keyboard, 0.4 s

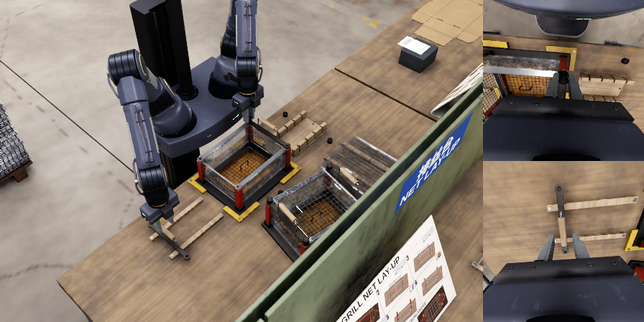R -287 1322 924, 0 100 0, 70 -1 71, 35. L -21 1278 1345, 0 100 0, 70 0 71, 18. Base. Camera 1430, -3 75 66, 100 4 0

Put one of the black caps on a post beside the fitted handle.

L> s1 z15
